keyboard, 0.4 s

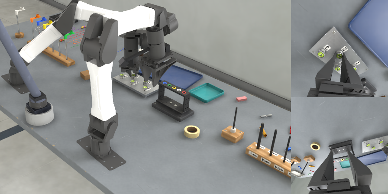R 35 722 1328, 13 99 11, -64 0 77, 42. L -28 851 1626, 3 100 0, 99 -3 -13, 19. Camera 885, 1 51 86, 100 -3 0

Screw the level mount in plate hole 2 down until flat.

L> d1 f4 s2 i1 e16 j2 z21
